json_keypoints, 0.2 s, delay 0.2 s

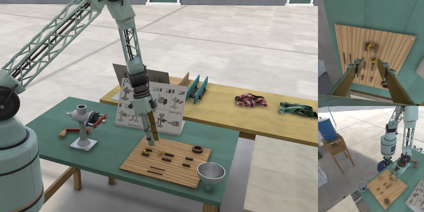R 535 -493 90, -8 -33 -94, 100 -1 -9, 56. Base. Camera -891 -976 1010, 86 28 -43, 33 -94 5
{"arm": {"points": [544.7, -452.7, 203.1, 497.0, -492.5, 93.8, 572.2, -492.9, 87.2]}, "base": [0.0, 0.0, 0.000]}

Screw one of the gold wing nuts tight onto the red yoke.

{"arm": {"points": [535.2, -464.0, 199.4, 501.6, -508.5, 86.6, 576.7, -500.4, 86.3]}, "base": [0.0, -0.1, 0.000]}
